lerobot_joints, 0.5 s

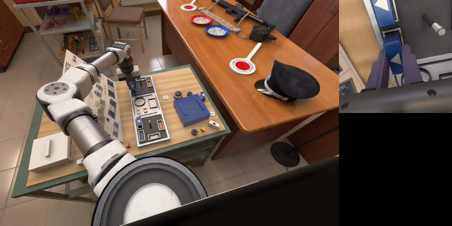R joints -38 91 103 71 85 79 -32, 861 33 72, -1 0 -100, 0 -100 0, 19. Torso joints 609. Base. Camera 239 -18 669, 54 -15 -83, -26 -97 0
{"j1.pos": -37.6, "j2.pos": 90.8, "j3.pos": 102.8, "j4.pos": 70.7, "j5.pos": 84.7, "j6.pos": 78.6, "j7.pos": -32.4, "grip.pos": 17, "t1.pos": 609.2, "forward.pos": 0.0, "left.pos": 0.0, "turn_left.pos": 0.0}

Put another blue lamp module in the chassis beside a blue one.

{"j1.pos": -37.4, "j2.pos": 89.8, "j3.pos": 103.4, "j4.pos": 70.3, "j5.pos": 85.4, "j6.pos": 77.7, "j7.pos": -32.3, "grip.pos": 29, "t1.pos": 609.1, "forward.pos": 0.0, "left.pos": 0.1, "turn_left.pos": 0.0}
